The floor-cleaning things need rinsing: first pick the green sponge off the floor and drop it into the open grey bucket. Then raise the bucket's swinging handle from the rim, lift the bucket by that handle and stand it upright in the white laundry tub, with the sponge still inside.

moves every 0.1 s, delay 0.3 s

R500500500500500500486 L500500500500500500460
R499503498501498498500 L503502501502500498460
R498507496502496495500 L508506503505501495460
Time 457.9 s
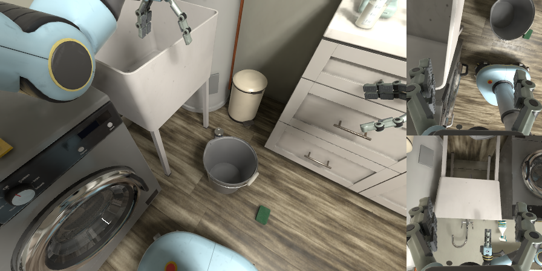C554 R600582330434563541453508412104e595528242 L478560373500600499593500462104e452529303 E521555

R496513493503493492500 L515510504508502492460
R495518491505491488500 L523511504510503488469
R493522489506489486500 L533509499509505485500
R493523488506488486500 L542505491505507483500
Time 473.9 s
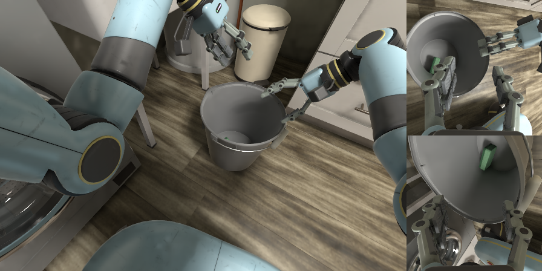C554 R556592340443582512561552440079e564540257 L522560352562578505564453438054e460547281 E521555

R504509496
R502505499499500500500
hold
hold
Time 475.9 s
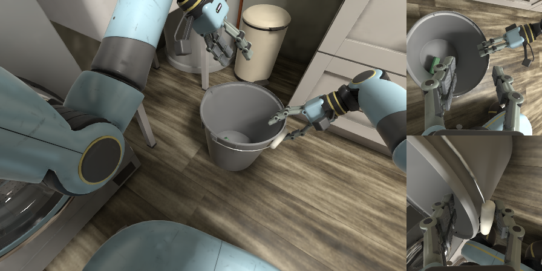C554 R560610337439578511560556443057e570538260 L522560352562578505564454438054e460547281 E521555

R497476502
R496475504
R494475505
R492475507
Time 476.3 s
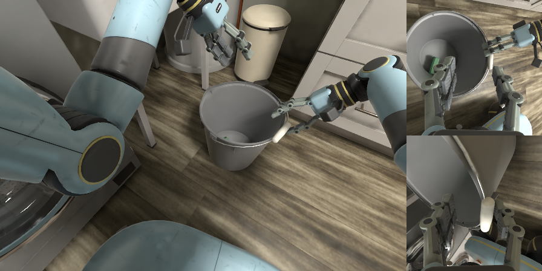C554 R559601337439578511560555443057e569540257 L522560352562578505564454438054e460547281 E521555

R490476509501500501500
R489478510502500502500
R488480510503500503500
R487481512504500504500
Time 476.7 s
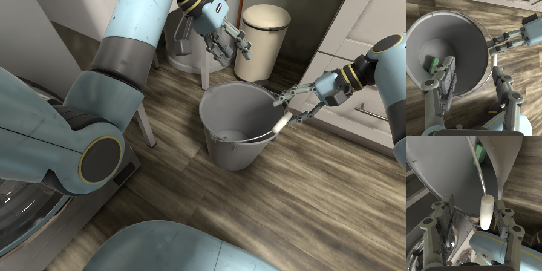C554 R557591340439578511560556443057e566540258 L522560352562578505564454438054e460547281 E521555

R486482513504500504500
R486484514504500504500
R485486514504500504500
R485488514504500505500
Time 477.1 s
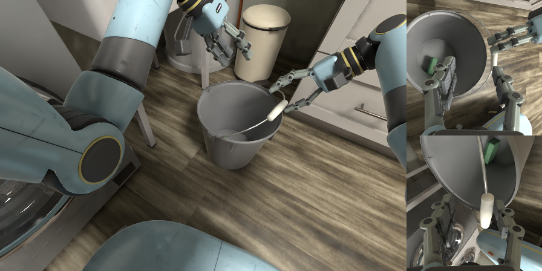C554 R552583344435575515558561445057e564539261 L522560352562578505564454438054e460547281 E521555

R484489514503500505500
R483491515503500504500
R482492516504500504500
R482494516504500504500
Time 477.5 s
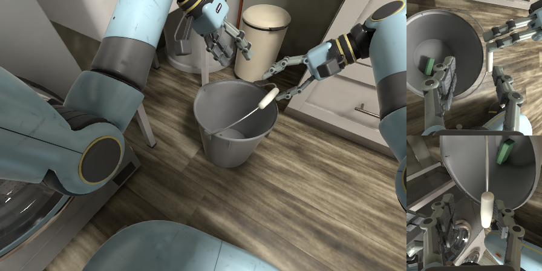C554 R545577351431569519554567449057e562537264 L522560352562578505564454438054e460547281 E521555

R483495517504501503500
R484496515503501502500
R488497512502500502500
R493498506
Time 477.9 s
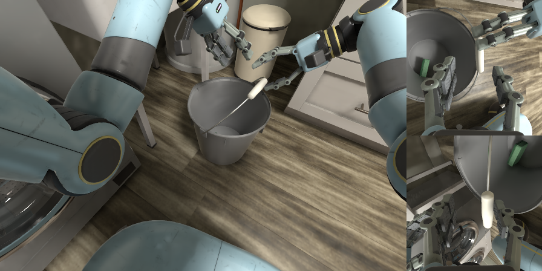C554 R538575358427565522550572452057e559534268 L522560352562578505564454438054e460547281 E521555

R497500502
hold
R500499500
L500501500
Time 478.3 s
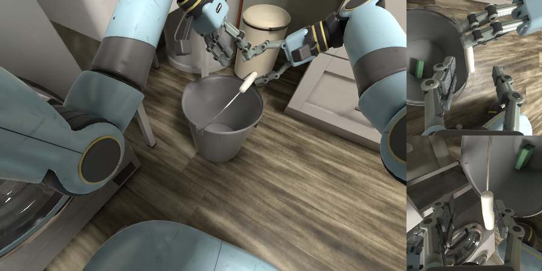C554 R535574361426563523549574454057e558532271 L522560352562578505564454438054e460547281 E521555

L503506500498499502500
L507513500497499506500
L511519501495498509500
L512522501494497512500
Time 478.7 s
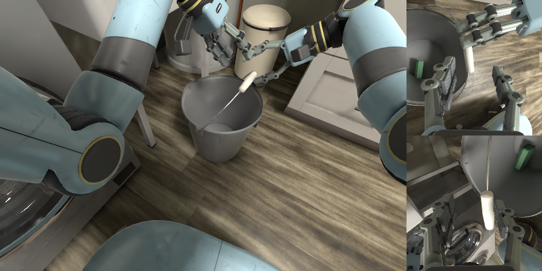C554 R535574361426563523549574454057e558532271 L522561352562578505564454439054e461547281 E521555

L510520501493497512500
L509517500494497510500
L508516501496498507500
L508516500
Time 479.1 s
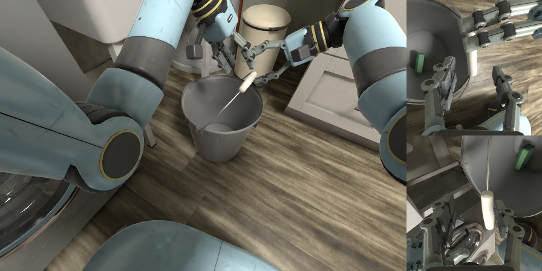C554 R535574361426563523549574454057e558532271 L527570353549587500573459445054e471544282 E521555

L508516500
L508517499500500501500
L507515500
L506511500
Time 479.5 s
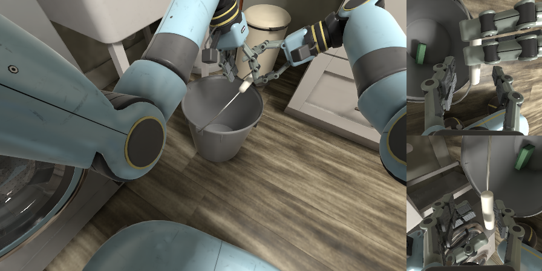C554 R535574361426563523549574454057e558532271 L530577353543590497576462448054e475543283 E521555

L503506500
hold
hold
hold
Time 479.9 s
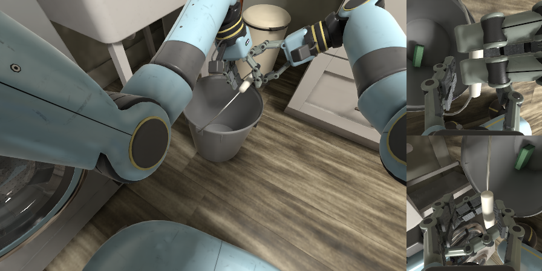C554 R535574361426563523549574454057e558532271 L533582353543590497576462447054e477542283 E521555

hold
L500499499500500500460
L500499499500500500460
L500499500500500500460
L500500500500500500468
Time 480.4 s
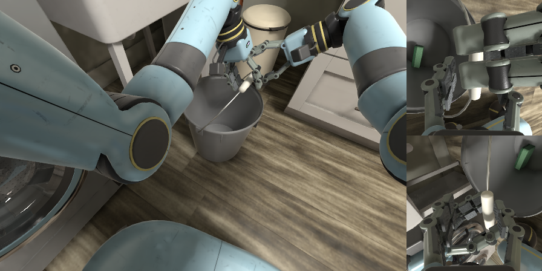C554 R535574361426563523549574454057e558532271 L533582353543590497576462448053e476542283 E521555

hold
hold
hold
hold
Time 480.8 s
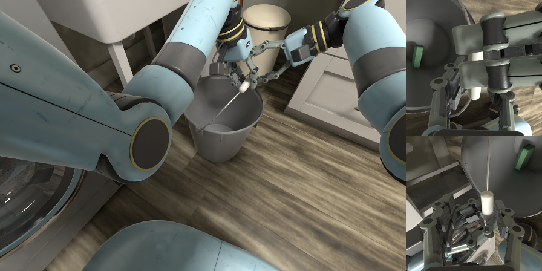C554 R535574361426563523549574454057e558532271 L533582353543590497576462448018e477542283 E521555

L499499500500500500490
hold
R501498499
R508493497
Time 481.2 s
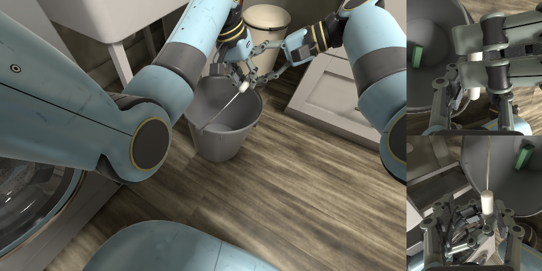C554 R535574361426563523549574454057e558532271 L533582353543590497576462448018e477542283 E521555

R515487495 L500499500500500499500
R522482493 L496497503499500497500
R525480491 L492494505498500495500
R528481487 L490491506496500492500
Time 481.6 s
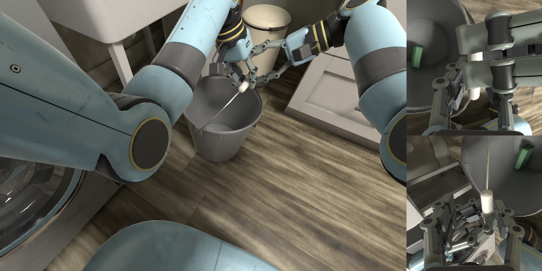C554 R537573360426563523549574454057e560533270 L533582353543590497576462448018e476542283 E521555

R530482483 L492489505495500491500
R534485477 L494487504494500489500
R538488472 L497486502494500489500
R539491467 L499483500494500489500
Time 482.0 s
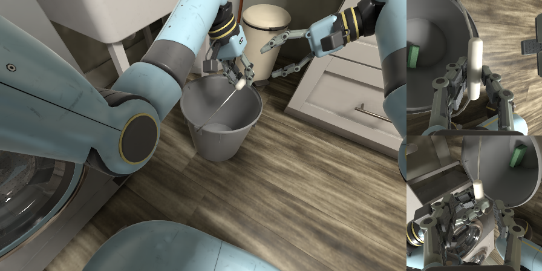C554 R547565356426563524549574454057e566535266 L530580354550586492573453450018e469543287 E521555

R540492466 L502481499494500490500
R539493466 L504482498495500491500
R538493468 L505484496495500492500
R533494472 L507485495496500493500
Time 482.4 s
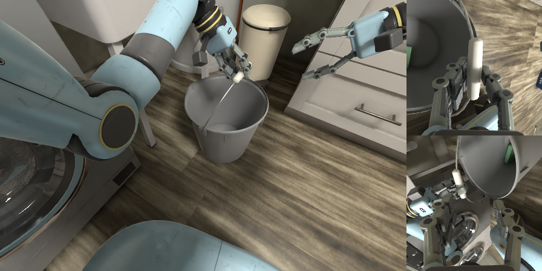C554 R563560344426563524549574454057e578539256 L529574355563576485564438455018e462543292 E521555

R528494477 L508485494497500494500
R520496483 L508487495498500495500
R513497488 L506490496
R506499494 L503493498
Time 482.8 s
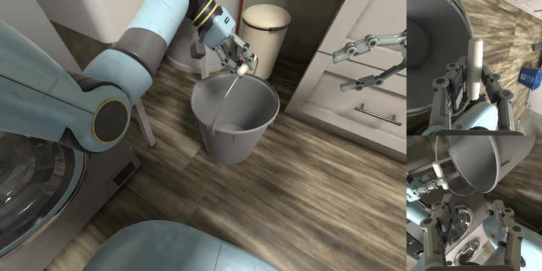C554 R578558331426563524549574454057e590539246 L532567353571567479557428460018e461543293 E521555

L501496499500500499500
hold
hold
hold
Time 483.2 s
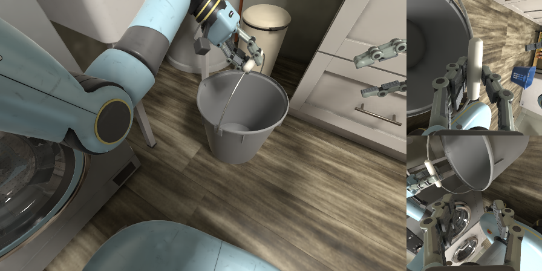C554 R582557328426563524549574454057e593539243 L533565352573565478555426461018e462543293 E521555

R500496500 L500496500
R500491500e500492500 L500490501501500500500e500492500
R500485500501500500500e499485500 L500484501e500485500
R500480500e498479500 L500479501e499478500
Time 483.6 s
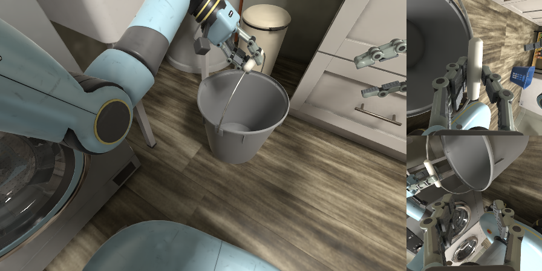C554 R582557328426563523549574454057e593539243 L533565352573565478555425462018e462543293 E521555

R500478500e498477500 L499478499e499476499
R500473500e498474501 L499472500501500499500e499474500
R500471499e498473501 L499470500e499474500
R500474499500500499500e498474500 L500473500e500474500
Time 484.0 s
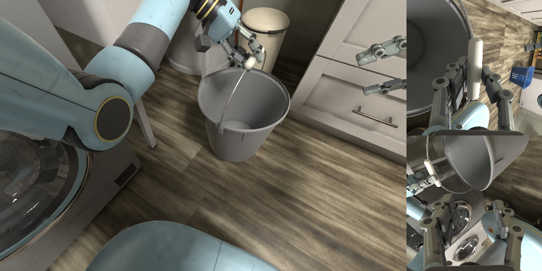C554 R582555328426563524548575454057e593537244 L534563353573565479554426461018e462542293 E521555

R500476500e498475500 L500475499e500474500
R500478500e497475500 L500478499e500474500
R500478500e498474500 L499477500e499474500
R500477499e498474499 L499477500e499474500
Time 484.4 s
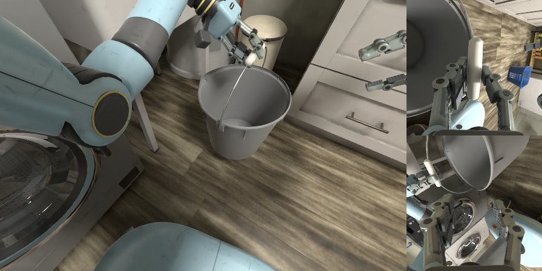C554 R582554329426563524549574454057e593534245 L534562354574564479554426461018e462539294 E521555

R500476499e498474499 L499475500e500474500
R500478499e498475499 L500477500e500474500
R499480500e497475500 L500478500e500474500
R499479500e498475500 L499478500e500474500
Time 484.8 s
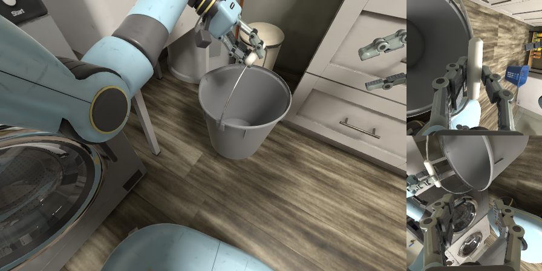C554 R583554330426563524549574454057e592533245 L534562354574564479554425461018e462538294 E521555

R500478500e498474500 L499477499e499474500
R500477499e499474499 L499477499e500474499
R500477499e499474499 L500477499e500474500
R500477499e499474499 L500476500e500474500
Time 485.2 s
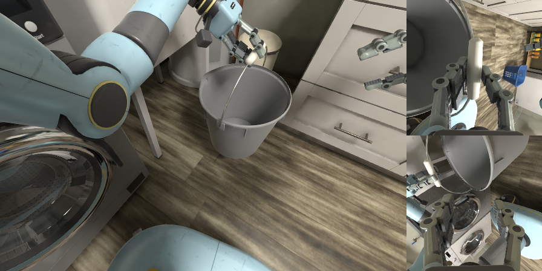C554 R583554330426563524549574454057e591532246 L535562355574564479554425461018e462536295 E521555

R500478500e499474500 L499476500e500474500
R500478500e498474500 L499477500e500474500
R500478499e499474500 L499477499500500500500e500474500
R500478499e499474499 L500478499e500474500
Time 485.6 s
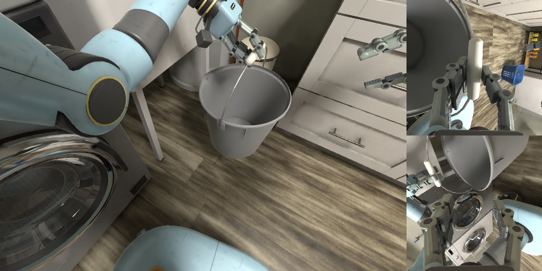C554 R583555331426563524549574454057e591530247 L535563356574564479554426461018e462535295 E521555

R500478499e498474500 L500477499e500474500
R499478500e498474500 L499478500e500474500
R499480499e498474500 L499478499e499474500
R500482499500500501500e498474500 L499481499e499474500
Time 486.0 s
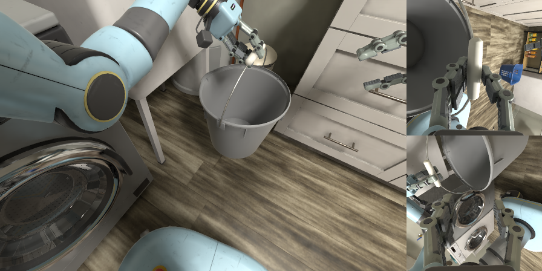C554 R584555332426563524549574454057e590530247 L535563356573564479554425461018e462535295 E521555

R500486499e498477500 L499485499e500476500
R500491499499500500500e499485500 L499491499499500501500e500484500
hold
hold
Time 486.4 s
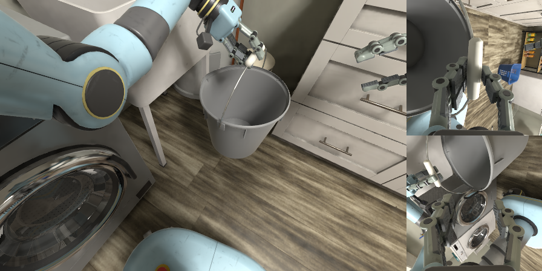C554 R584557332426563524548575454057e590528248 L535565357573564479554425461018e462533296 E521555

L500497500501500499500
L500497500
hold
E501499
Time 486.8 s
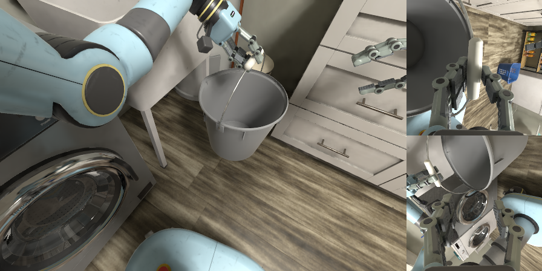C554 R584559332426563523549574454057e590529248 L535567356573565478555426462018e462534296 E521555

E509483
E523455
E540422
E552400
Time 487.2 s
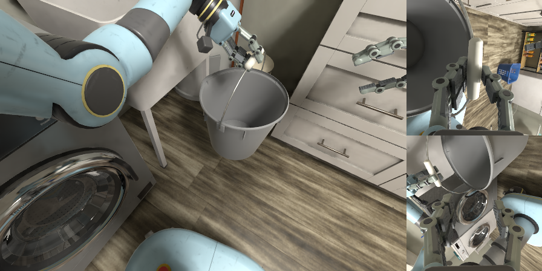C554 R584558332426563523549574454057e590529248 L535566356573565478554425461018e462534296 E521555

E554397
E544416
hold
hold
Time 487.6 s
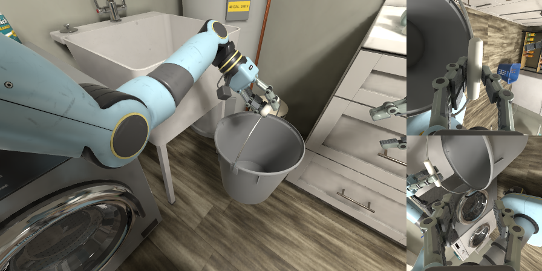C534 R600565310432563536539574445057e591536227 L557573343568565465546425452018e474540297 E532534

hold
hold
hold
hold
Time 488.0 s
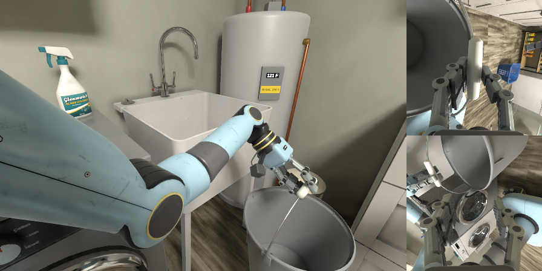C524 R607569299435563542534574442057e590539217 L567577336564565459542425448018e480544298 E537524

hold
L500488501500499500500
L501478503500497500500
L503466507501494500500
L505460509501491500500
L506451512500489500500
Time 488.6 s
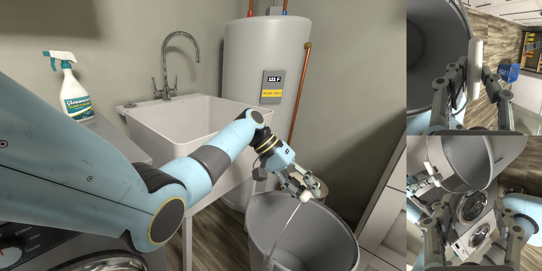C523 R607569299435563543534574442057e590540217 L568573337565565460543426449018e481544298 E537524

L506446513500487499500
L505444514501486499500
L504444513501486499500
L504444513501486498500
